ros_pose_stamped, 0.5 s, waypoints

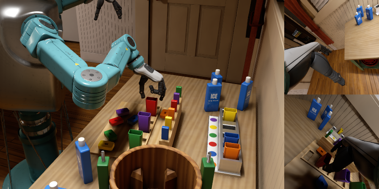R 478 -307 106, 0 0 -100, 86 -51 0, 36, tips 15 11 124, 15 81 125, 6 44 74. L 398 173 304, 0 0 -100, -100 0 0, 96, tips 15 12 123, 21 -106 124, 4 -106 125. Base. Camera 184 -1203 628, 24 84 -48, 96 -27 0
right_pose: {position: {x: 0.4780, y: -0.3073, z: 0.1063}, orientation: {x: -0.868, y: -0.496, z: 0.001, w: 0.001}}
right_gripper: {position: 0.0363}
right_thumb: {thumb_x: 0.0147, thumb_y: 0.0112, thumb_z: 0.1245}
right_index: {index_x: 0.0153, index_y: 0.0813, index_z: 0.1254}
right_middle: {middle_x: 0.0064, middle_y: 0.0436, middle_z: 0.0743}
left_pose: {position: {x: 0.3984, y: 0.1726, z: 0.3035}, orientation: {x: 0.707, y: -0.707, z: 0.000, w: 0.000}}
left_gripper: {position: 0.0960}
left_thumb: {thumb_x: 0.0152, thumb_y: 0.0120, thumb_z: 0.1231}
left_index: {index_x: 0.0212, index_y: -0.1057, index_z: 0.1242}
left_middle: {middle_x: 0.0041, middle_y: -0.1062, middle_z: 0.1253}
base: {forward: 0.0000, left: 0.0000, turn_left: 0.000}

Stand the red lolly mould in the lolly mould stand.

right_pose: {position: {x: 0.4774, y: -0.3069, z: 0.0842}, orientation: {x: -0.868, y: -0.496, z: 0.000, w: 0.001}}
right_gripper: {position: 0.0362}
right_thumb: {thumb_x: 0.0147, thumb_y: 0.0113, thumb_z: 0.1245}
right_index: {index_x: 0.0154, index_y: 0.0813, index_z: 0.1254}
right_middle: {middle_x: 0.0064, middle_y: 0.0436, middle_z: 0.0744}
left_pose: {position: {x: 0.3981, y: 0.1728, z: 0.3037}, orientation: {x: 0.707, y: -0.707, z: 0.000, w: 0.000}}
